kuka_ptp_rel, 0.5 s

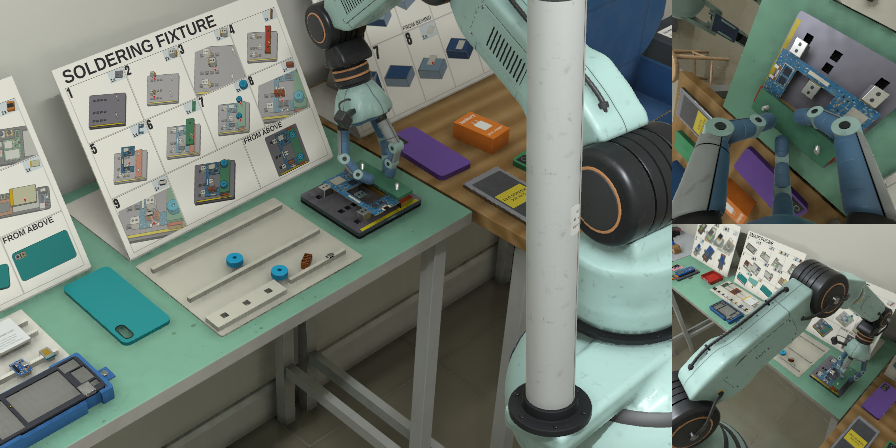R joints 10 53 71 -3 74 -9, 483 -106 847, -44 0 -90, 90 1 -44, 26, tips 0 -19 143, 21 9 145, -20 8 145. Torso joints 280. Base. Camera -574 972 1841, 59 -55 -59, -68 -74 1

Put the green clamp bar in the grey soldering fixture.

PTP_REL {A1 0.00, A2 0.22, A3 -0.14, A4 0.00, A5 -0.07, A6 0.01}
GRIP(32.7)
SET_thumb({thumb_x 0.0, thumb_y -4.9, thumb_z 2.6})
SET_index({index_x 11.0, index_y 6.0, index_z 4.9})
SET_middle({middle_x -11.0, middle_y 5.8, middle_z 4.9})
